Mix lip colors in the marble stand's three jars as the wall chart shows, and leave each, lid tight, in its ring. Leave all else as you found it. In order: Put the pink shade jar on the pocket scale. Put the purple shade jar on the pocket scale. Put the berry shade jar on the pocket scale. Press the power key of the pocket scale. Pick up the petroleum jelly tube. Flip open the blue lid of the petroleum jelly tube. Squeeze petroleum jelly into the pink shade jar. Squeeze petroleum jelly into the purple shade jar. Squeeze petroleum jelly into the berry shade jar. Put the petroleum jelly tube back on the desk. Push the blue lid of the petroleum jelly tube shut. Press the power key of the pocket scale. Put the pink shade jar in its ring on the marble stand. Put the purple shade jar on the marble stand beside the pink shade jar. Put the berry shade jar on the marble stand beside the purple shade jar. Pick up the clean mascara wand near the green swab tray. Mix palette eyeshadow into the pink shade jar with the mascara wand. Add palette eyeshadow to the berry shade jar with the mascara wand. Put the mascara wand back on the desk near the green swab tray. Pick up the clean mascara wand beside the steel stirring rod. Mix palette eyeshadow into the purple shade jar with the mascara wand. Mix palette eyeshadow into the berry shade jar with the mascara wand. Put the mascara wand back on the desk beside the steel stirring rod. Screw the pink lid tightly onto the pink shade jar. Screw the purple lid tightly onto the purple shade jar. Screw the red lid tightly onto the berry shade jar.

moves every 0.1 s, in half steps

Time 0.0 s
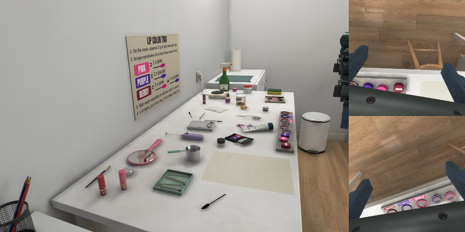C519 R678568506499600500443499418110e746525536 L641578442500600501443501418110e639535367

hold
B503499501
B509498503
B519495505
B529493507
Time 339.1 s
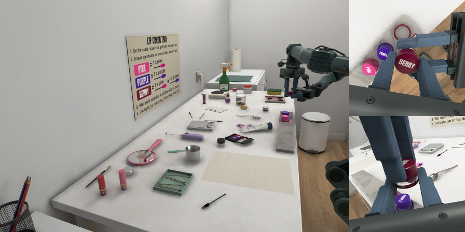C519 R645584561410499457457499590032e751573633 L649582561501600500600499503033e640531486

L500500500498598501500
L500500500498598501500
R500502500 L500500500498598501500
L500500500498598501500
L500500500498600501500
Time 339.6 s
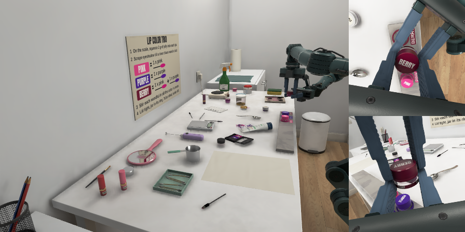C519 R645584561410499457457499590032e751573633 L649582561501600499564499423033e640533487

L500500500499598503500
L500500500501594502500
L500500500500588500500
L500498500500584500500
L500498500501584502500
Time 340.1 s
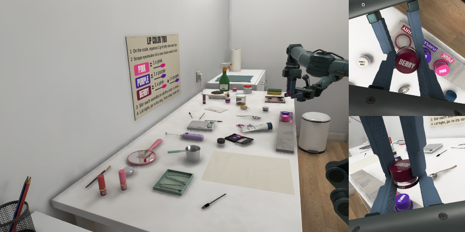C519 R645584561409499458458498591032e751573633 L649582561500600499487499401033e639535487

L500498500501588502500
L500498500498582501500
L499498498498554501500
hold
L501498497500510500500
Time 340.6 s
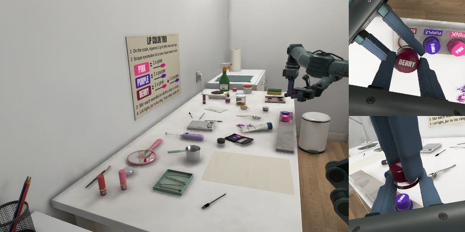C519 R645584561409500459459499591031e750573633 L649582561499600500445499416033e639536488

hold
hold
R500500500500500500500
hold
hold
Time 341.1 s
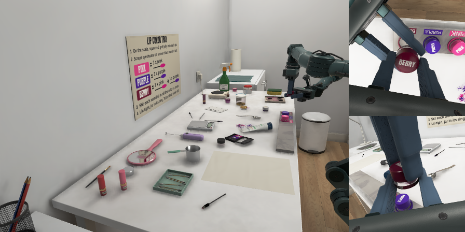C519 R645584561408500460460499592031e750573633 L649582561499600500444499417033e639536487

hold
R500500500500498500515
hold
hold
hold
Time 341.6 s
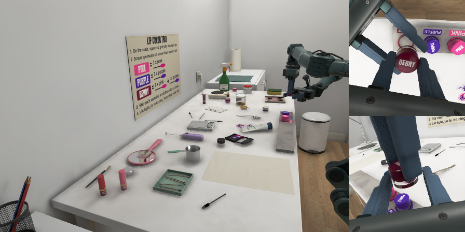C519 R645584561409500459459499591046e750573633 L649582561499600500443499418033e639536487

hold
hold
R518500509499494498500
R538500518
R557500524 L500504500499500498500
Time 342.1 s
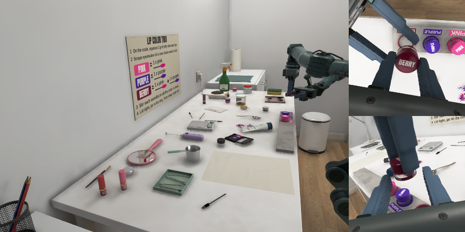C519 R651584563410500457457500590046e756572634 L649582561499600500443499418033e639536487

R565500529 L498512501
R570500533 L495534503
R569500531 L490554507502500499500
R556500523 L484568508
R537498516 L484572506
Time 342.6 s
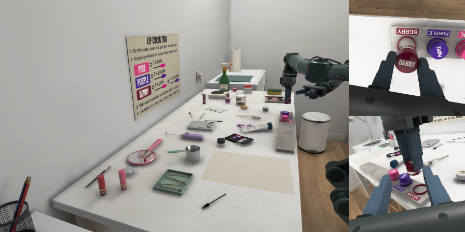C519 R668585571410501457457500590046e777563634 L647594563500600500443500418033e639541488

R518498509 L491560504
L497544502
L501530502
R499500498 L500524500
L500512500
